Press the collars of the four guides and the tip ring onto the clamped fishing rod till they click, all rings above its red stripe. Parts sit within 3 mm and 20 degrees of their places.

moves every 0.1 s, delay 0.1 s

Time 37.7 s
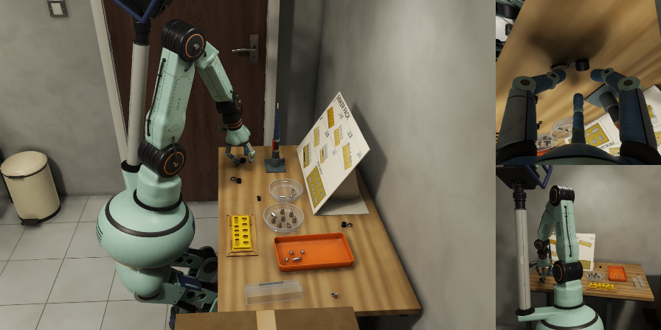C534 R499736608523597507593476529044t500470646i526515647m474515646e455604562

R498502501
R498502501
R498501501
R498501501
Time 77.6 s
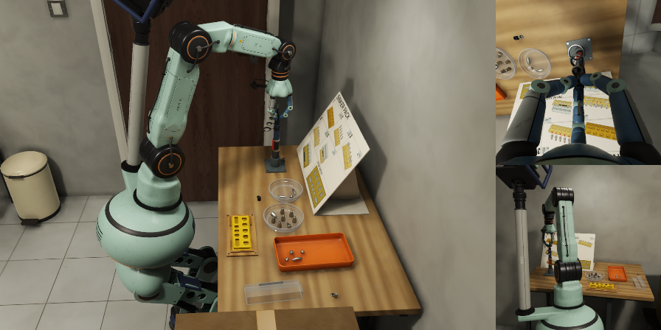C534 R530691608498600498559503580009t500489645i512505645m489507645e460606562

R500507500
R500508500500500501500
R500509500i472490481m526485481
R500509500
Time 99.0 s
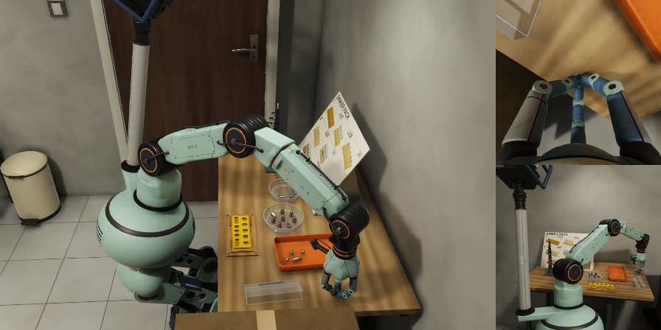C534 R564739448500600500596500527004t500491646i509505646m491505646e502650503

R500485500m511495494
hold
hold
hold
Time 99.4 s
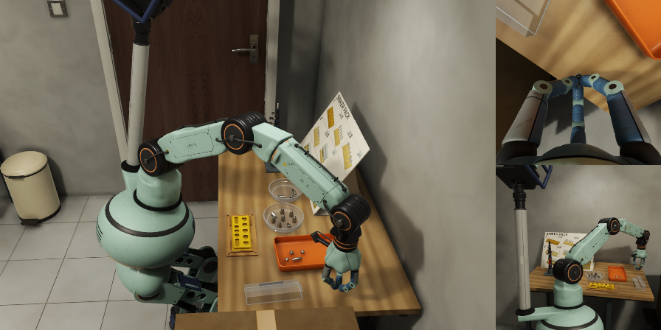C534 R564734448500600500596500527004t500491646i509505646m491505646e501647504

R498496509500499500500
R496491520500498500500
R494486532500497500500
R492483541500496500500
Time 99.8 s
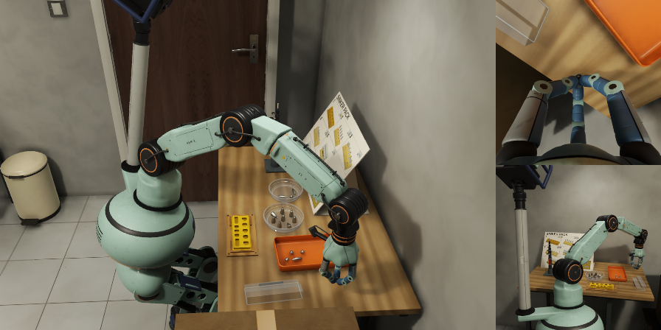C534 R562732453500600500596500528004t500491646i509505646m491505646e500644507

R491480546500495500500
R490479548500495501500
R490479549500495501500
R491479549501495501500
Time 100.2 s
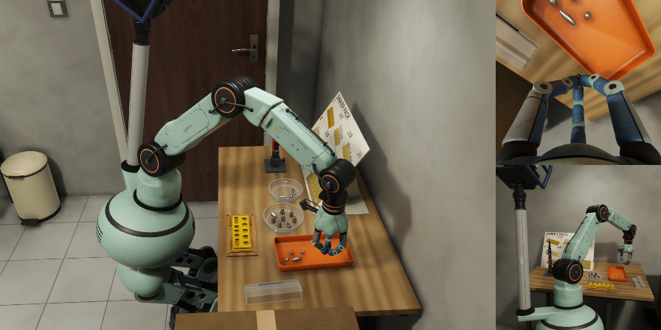C534 R559723473500600499594500535004t500491646i509505646m491505646e494629521

R491479549501494501500
R491479549501494501500
R490479548501494500500
R490479548501494500500
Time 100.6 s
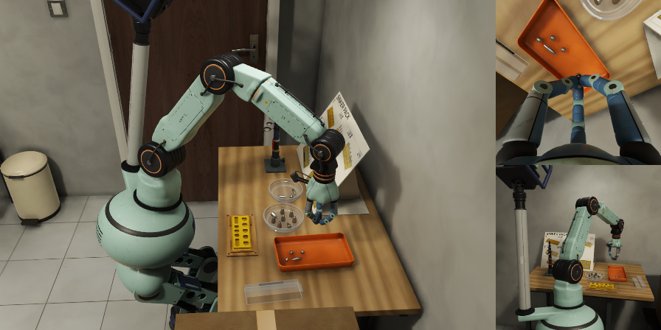C534 R555714495500600499590500543004t500491646i509505646m491505646e485618534

R491479548501494501500
R491479548500494501500
R491479549500493501500
R491479548501493500500
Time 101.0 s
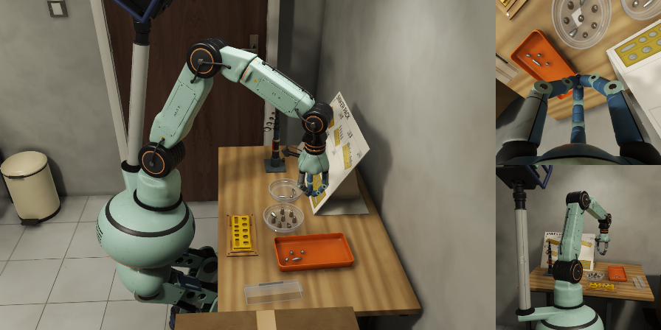C534 R550705516500600499586500552004t500491646i509505646m491505646e475611545

R491478548501494500500
R490478548501494501500
R491478548501493501500
R491478547501493500500
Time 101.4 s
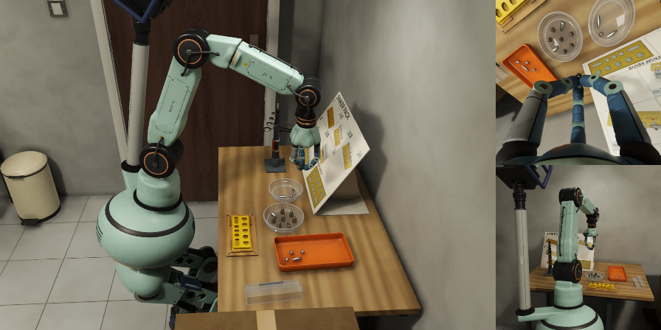C534 R546695537500600499580500560004t500491646i509505646m491505646e464606552

R491478548501494500500
R491478548501494501500
R491478547501494501500
R491478548501494500500i488492493m511496495
